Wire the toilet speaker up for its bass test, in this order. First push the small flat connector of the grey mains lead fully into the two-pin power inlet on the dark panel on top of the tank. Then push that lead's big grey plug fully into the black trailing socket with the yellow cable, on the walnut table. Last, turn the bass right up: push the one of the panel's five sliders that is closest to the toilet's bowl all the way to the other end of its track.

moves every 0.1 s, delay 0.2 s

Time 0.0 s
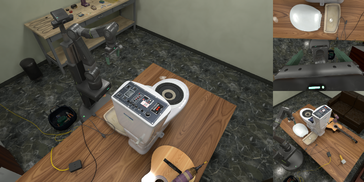C552 R456708490500600500447500415110e380675535

hold
R499504497499502500500
R497510491497504501493
R494519482494507502500
R491528472490510503486
R488537464486512503500
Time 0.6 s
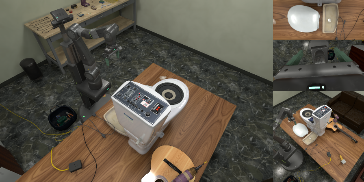C552 R455711487499600497443497418110e379675535

R486542458482512504488
R484544455478509504500
R485544454476505504493
R485544454476501505500
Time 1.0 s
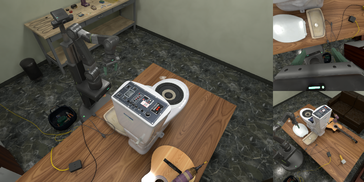C552 R450728470491596475430476432090e379675536

R486544454477498505494
R486544455480495504500
R486543456483493504493
R487544457487491503500
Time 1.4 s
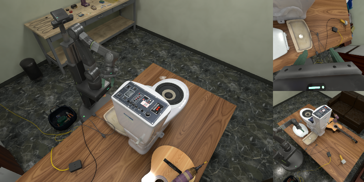C552 R443748450485582444433450445077e382675536

R489545458491491501494
R489547460496491499500
R489548461501491497494
R489547462504492494500
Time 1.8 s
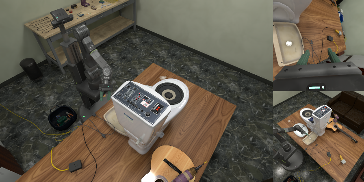C552 R438768431490571430441439447064e394674530

R490546464507494490496
R491544467510496488500
R492542471511498486497
R493539474510500485500
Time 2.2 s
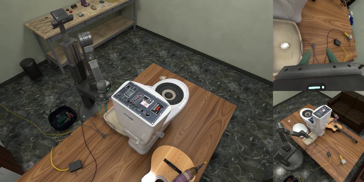C552 R434789415505577436441451436054e404676511

R494537476509501486500
R494538477508500486500
R494540478508500486500
R495540479508499488500
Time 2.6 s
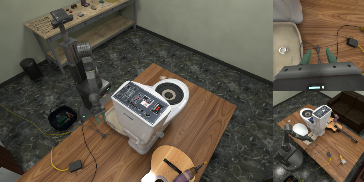C552 R431807403523582448433475430051e406683488

R496538481507498489497
R496532486505498492500
R497522491504498495500
R499512495502499497500
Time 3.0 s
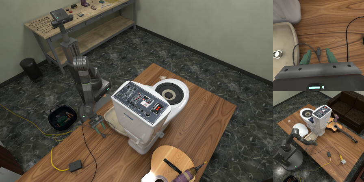C552 R429824394539582459432496427051e402696465

hold
hold
hold
hold
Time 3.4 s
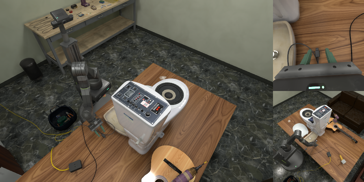C552 R428829391542582462433500426048e400702458

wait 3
R500499502
hold
R500498501
hold
hold
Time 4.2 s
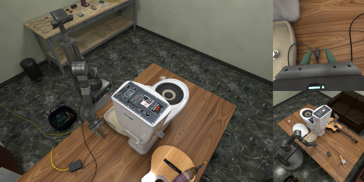C552 R428829392542582461433500426048e400702458

R501501500500500500480
R506506498
R511511494500499500500
R515518492500498500500
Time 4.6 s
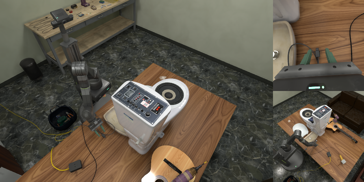C552 R429829391542582461433500426048e400702458

R516524491
R511523494
R503518498
R496511505
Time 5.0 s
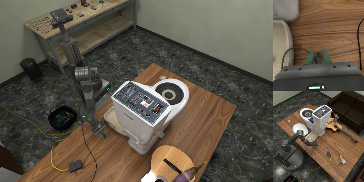C552 R435839387543582463434500425028e406710450

R492505509
R489502511
R488500511
R489499511
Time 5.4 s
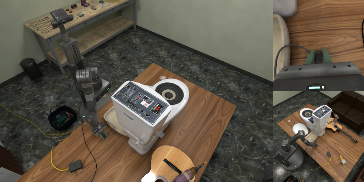C552 R433843390543582462434500425028e407712449

R491499510
R494499506
hold
hold
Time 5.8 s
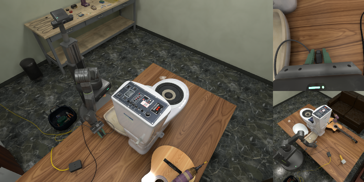C552 R429843394543582462434500425028e404711449

R500499501500500500472
hold
hold
hold
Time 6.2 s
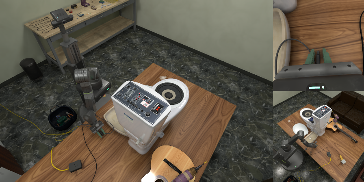C552 R428843394543582462434500425027e404711449

hold
hold
hold
hold
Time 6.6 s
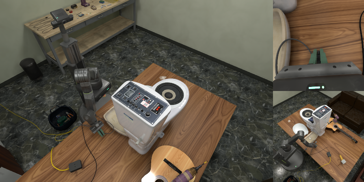C552 R428843394543582462434500425010e404711449

hold
hold
hold
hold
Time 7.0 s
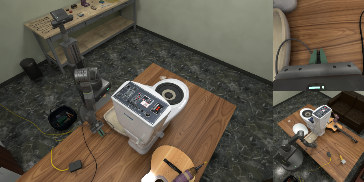C552 R428843394543582462434500425010e404711449

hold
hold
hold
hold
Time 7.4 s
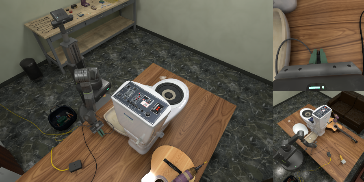C552 R428843394543582462434500425010e404711449

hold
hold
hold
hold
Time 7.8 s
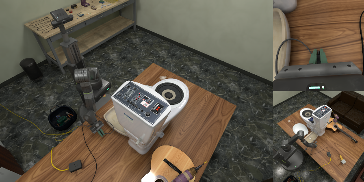C552 R428843394543582462434500425010e404711449

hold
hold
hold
R500500501500500500514
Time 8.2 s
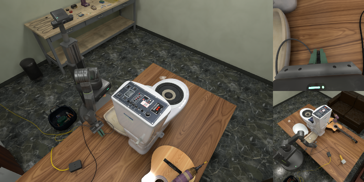C552 R428843394543582462434500425010e404711449

hold
hold
hold
hold
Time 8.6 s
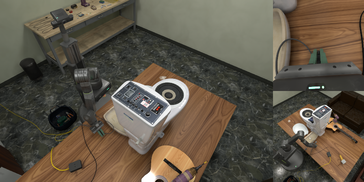C552 R428843394543582463434500425010e404711449

hold
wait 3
R500499502499500500505
R499499504
R496499506
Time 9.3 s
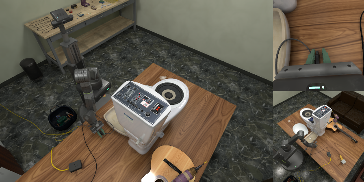C552 R428843394543582463434500425024e404711449

R491499509
R489499510
R490499510
R494499506
